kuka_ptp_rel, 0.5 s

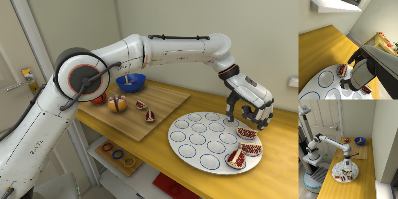R joints 2 39 60 -58 80 51, 801 -130 72, 0 0 -100, 42 -91 0, 48, tips 21 19 177, 21 114 178, 9 62 105, -14 57 94, -30 56 85. Torso joints 333. Base. Camera 282 -365 452, 41 77 -48, 86 -51 -9

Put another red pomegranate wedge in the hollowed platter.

PTP_REL {A1 -8.67, A2 -8.06, A3 10.09, A4 -3.87, A5 5.99, A6 7.72}
GRIP(48.0)
